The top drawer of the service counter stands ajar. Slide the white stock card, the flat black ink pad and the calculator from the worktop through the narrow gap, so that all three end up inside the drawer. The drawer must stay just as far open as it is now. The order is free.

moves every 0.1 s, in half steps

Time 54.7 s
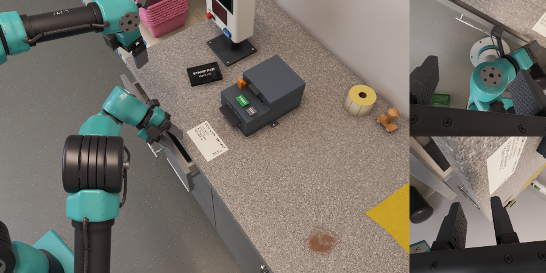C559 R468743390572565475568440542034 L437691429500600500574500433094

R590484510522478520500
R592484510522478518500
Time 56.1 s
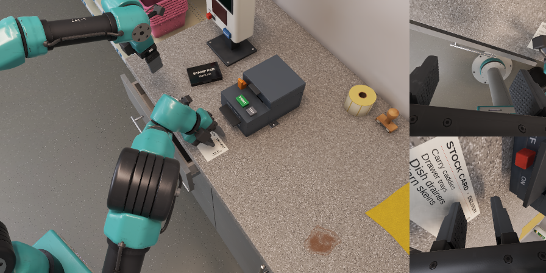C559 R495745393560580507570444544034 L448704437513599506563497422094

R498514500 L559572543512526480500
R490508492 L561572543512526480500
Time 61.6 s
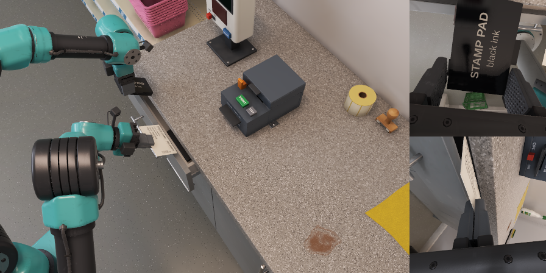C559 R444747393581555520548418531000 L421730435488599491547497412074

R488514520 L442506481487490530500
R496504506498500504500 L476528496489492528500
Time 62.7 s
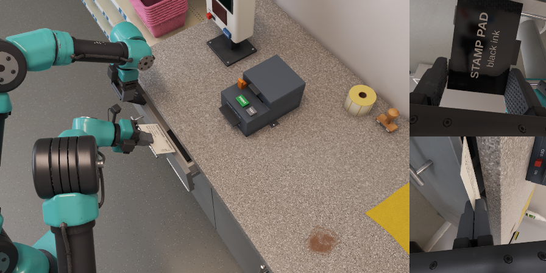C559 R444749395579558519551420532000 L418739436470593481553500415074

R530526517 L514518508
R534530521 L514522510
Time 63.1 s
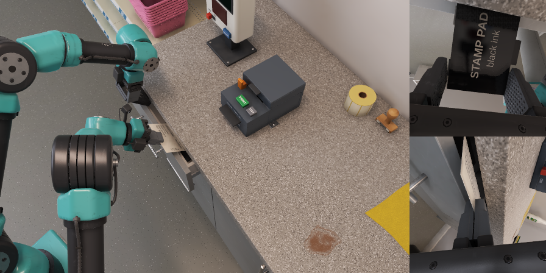C559 R451755400579558519551420532000 L422744438470593481553500415074

R512512508 L524536514
R504504502 L526538516
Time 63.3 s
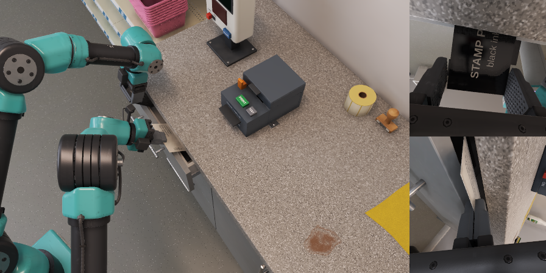C559 R453757401579558519551420532000 L424748440470593481553500415074

L524534516
L518526512
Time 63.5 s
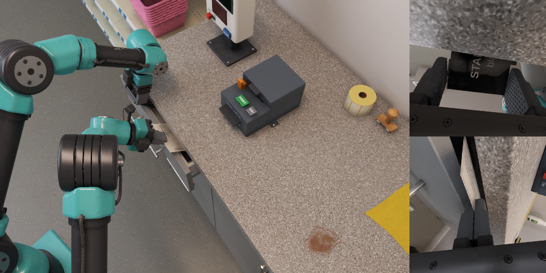C559 R453757401579558519551420532000 L427752442470593481553500415074

L510514506
hold
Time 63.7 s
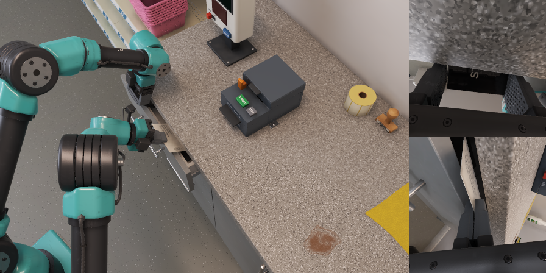C559 R453757401579558519551420532000 L428754442470593481553500415074

hold
hold
R500500500500500500513 L500500500500500500516
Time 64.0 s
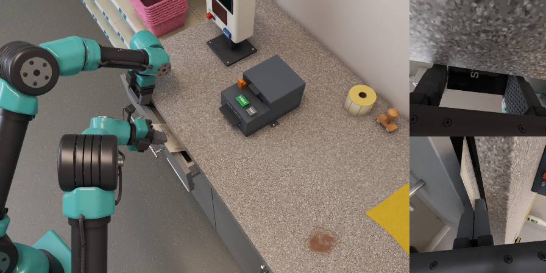C559 R453757401579558519551420532000 L428754442470593481553500415074

hold
hold
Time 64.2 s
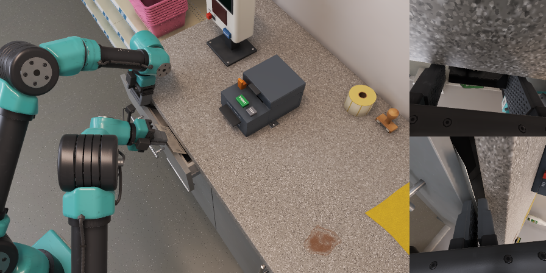C559 R453757401579558519551420532010 L428754442470593481553500415083

hold
hold
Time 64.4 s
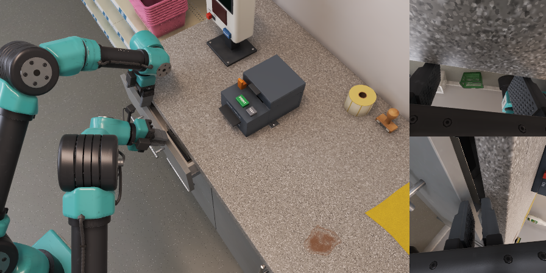C559 R453757401579558519551420532013 L428754442470593481553500415090

hold
hold
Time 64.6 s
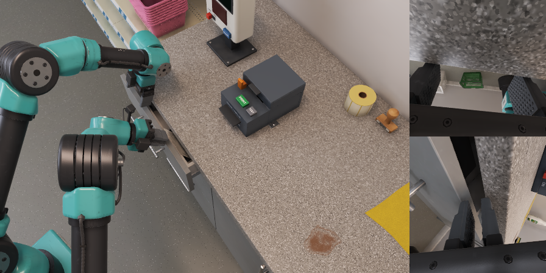C559 R453757401579558519551420532013 L428754442470593481553500415090

hold
hold
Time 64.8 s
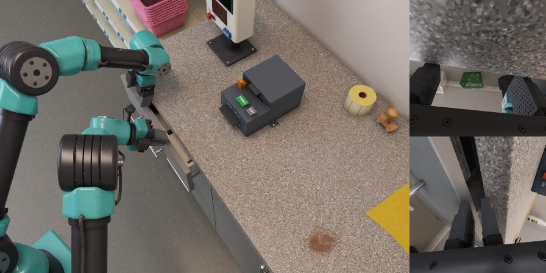C559 R453757401579558519551420532013 L428754442470593481553500415090

hold
hold
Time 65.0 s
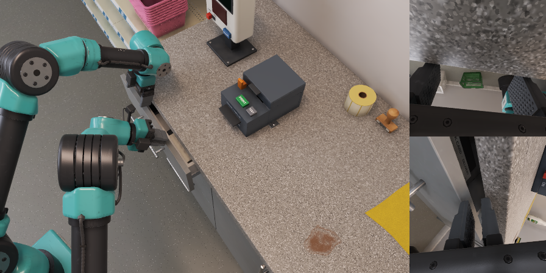C559 R453757401579558519551420532013 L428754442470593481553500415090

R490486494500500500540 L490484494500500500504
R478472486500500500540 L480468488
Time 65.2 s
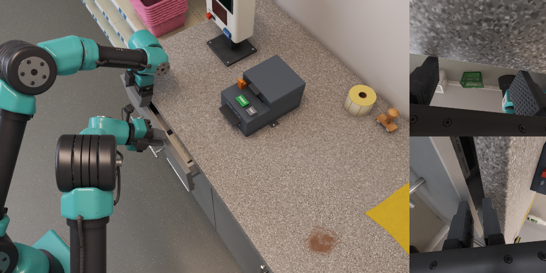C559 R451755400579558519551420532020 L427751441470593481553500415094

R468456477500500500540 L472450489
R467446471500500500540 L466440489
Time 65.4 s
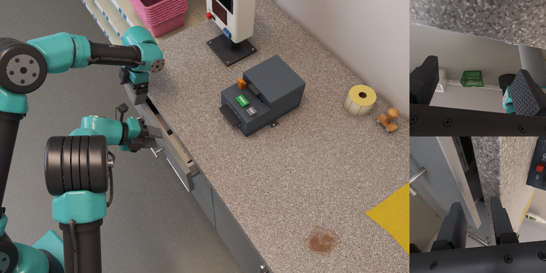C559 R448749397579558519551420532038 L424746440470593481553500415094

R471434467500500500537 L462430493
R477428462 L460430497
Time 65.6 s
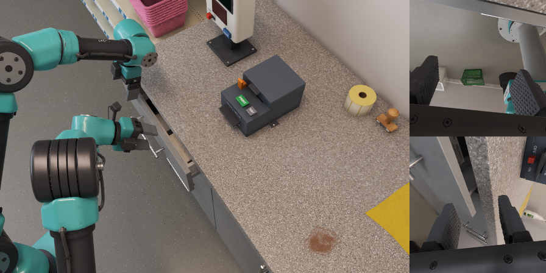C559 R445742393579558520551420532056 L419738440470593481553500415094

R483438468 L466440501
R488452476 L472452501
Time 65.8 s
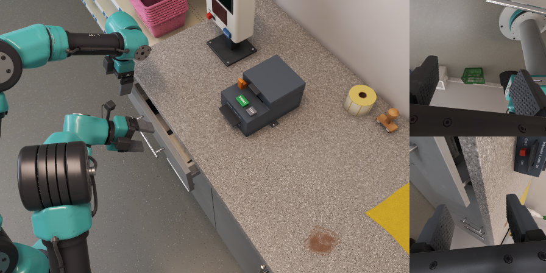C559 R443735390579559520551420532071 L416732440470593481553500415094

R494476488 L484476500
L494490500
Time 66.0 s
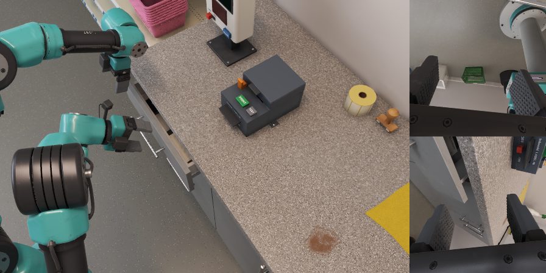C559 R443733389579559519551420532071 L414730440470593481553500415094

hold
R500500500
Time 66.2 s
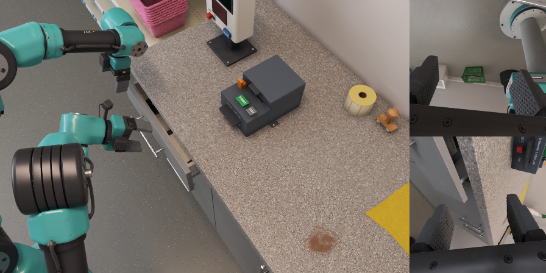C559 R443734389579559519551420532071 L414729440470593481553500415094

hold
hold
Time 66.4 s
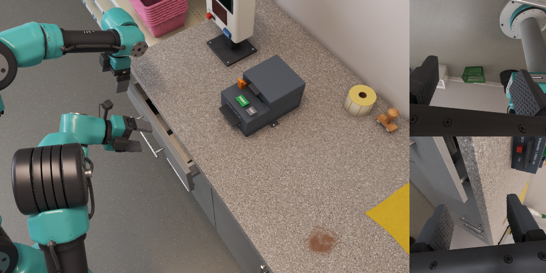C559 R443733388579559519551420532071 L414729440470593481553500415094

hold
hold
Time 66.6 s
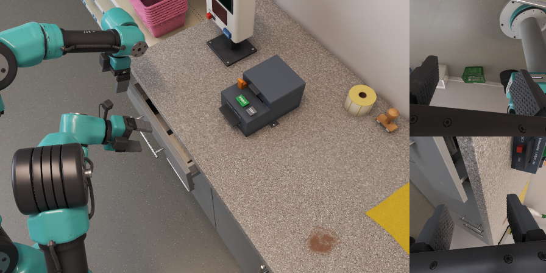C559 R443733388579558519551420532071 L414729440470593481553500415094

hold
hold
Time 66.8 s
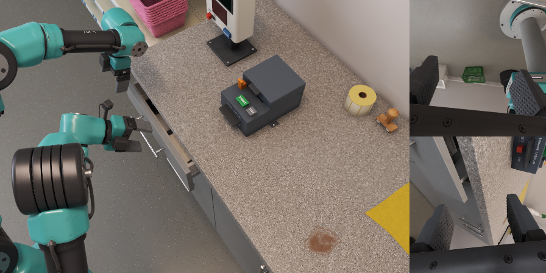C559 R443733388579558519551420532071 L414729440470593481553500415094

done
